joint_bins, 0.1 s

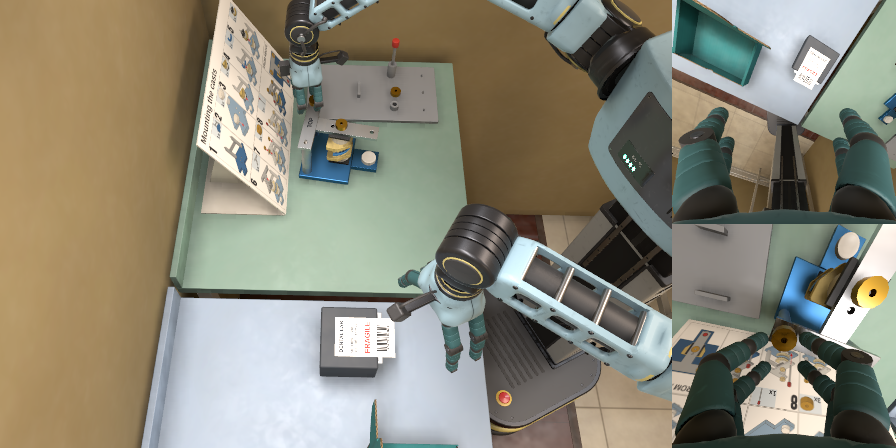R joints -60 128 0 63 -30 51 75, 448 -583 143, -1 0 -100, 23 97 0, 31, tips 18 -24 131, 19 23 131, -19 23 131, -19 -23 131. L joints 109 13 -94 70 -73 97 -33, 520 32 386, 0 0 -100, 0 -100 0, 112, tips 19 66 131, 19 -66 131, -19 -66 131, -19 66 131. Torso joints 851. Camera 774 197 1139, -22 -42 -88, -90 43 2

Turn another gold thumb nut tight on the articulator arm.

131 124 132 133 117 128 91 70 128 128 128 128 128 128 128 128 128 128 128 128 128 128 128 128 128 128 128 255 128 128 128 128 128 128 128 128 128 128 128 128 128
